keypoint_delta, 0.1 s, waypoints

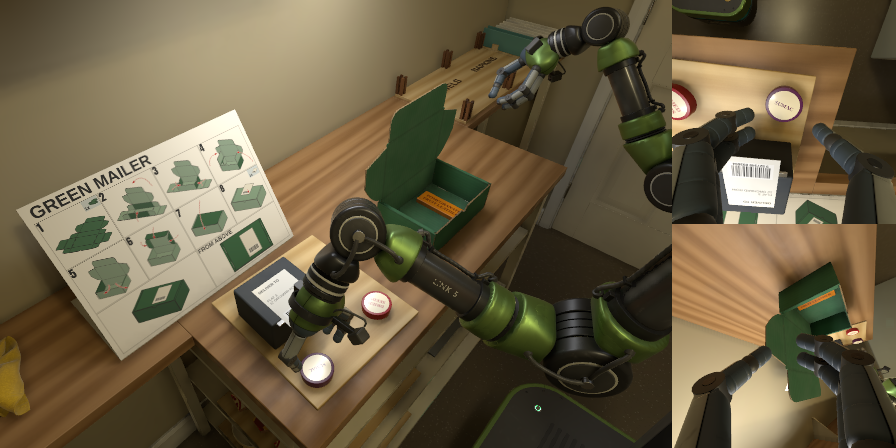R 383 491 964, -64 74 -19, 28 0 -96, 27, tips 0 -23 145, 12 22 146, -12 21 146. L -27 633 393, -5 100 5, -69 0 -73, 63, tips 0 41 145, 12 -40 146, -12 -39 147. Base. Camera 720, 1 68 73, 100 -1 0

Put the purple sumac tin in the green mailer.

R499500501501501498501499498t500499500i500500500m500500500 L500513499496499497504499505t500505500i500496500m500495500 B499500500
